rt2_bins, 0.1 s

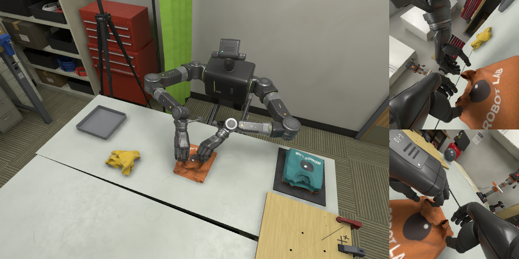R 671 -39 85, 21 -1 -98, 81 56 17, 36, tips 15 21 124, 21 73 125, 4 72 125, -13 73 122, -28 75 109. L 637 58 73, 54 -1 -84, -68 59 -44, 32, tips 15 -23 125, 21 -70 125, 4 -70 126, -13 -71 122, -28 -73 109. Base. Camera 1294 264 1026, -63 -25 -73, -39 92 2

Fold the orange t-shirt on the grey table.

0 128 128 125 128 128 128 159 128 128 128 128 128 128 128 128 128 128 128 128 128 128 128 130 128 125 128 128 128 172 128 128 128 128 128 128 128 128 128 128 128 128 128 128 128 128 128 128
